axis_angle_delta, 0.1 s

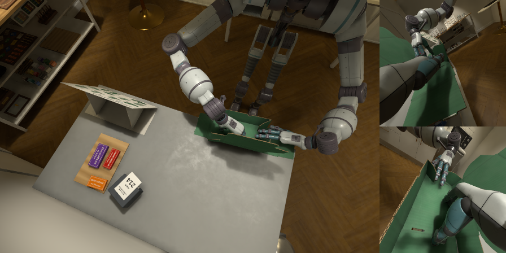R 665 -76 871, 2 2 -100, 15 99 2, 108, tips 21 -6 154, 29 122 155, 7 122 154. L 607 170 822, 4 -28 -96, -10 95 -28, 35, tips 72 -128 92, 38 -177 119, 6 -190 126. Base. Camera 1076 -120 1893, -34 -18 -93, -36 93 -5

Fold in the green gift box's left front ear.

right position: 1.6 -0.2 -0.9; rotation: 0.03 0.19 -0.98 2.6; gripper: 10.7; thumb: 0.1 0.1 0.0; index: 0.0 0.0 0.0; middle: -0.1 -0.1 0.1
left position: 0.6 0.0 -0.1; rotation: 0.00 0.00 1.00 1.0; gripper: 3.5; thumb: 0.0 0.0 0.0; index: 0.0 0.0 0.0; middle: 0.0 0.0 0.0
base: 0.0 0.0 0.0
